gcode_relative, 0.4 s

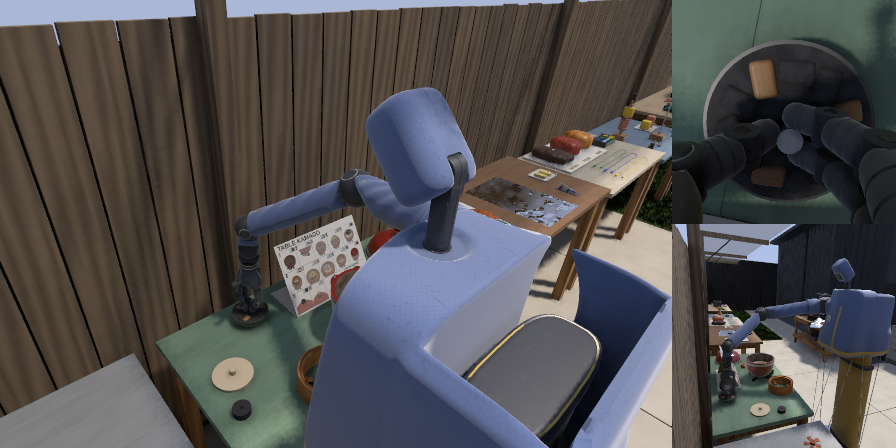R 914 -162 67, -2 7 -100, 98 17 -1, 3, tips 0 -14 176, 15 8 177, -15 14 178. Base. Camera -228 479 1211, 62 -59 -51, -67 -74 3

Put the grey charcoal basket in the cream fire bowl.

G91 G1 X0.1 Y0.1 Z10.9 A0.0 B0.0 C0.0 S0.0
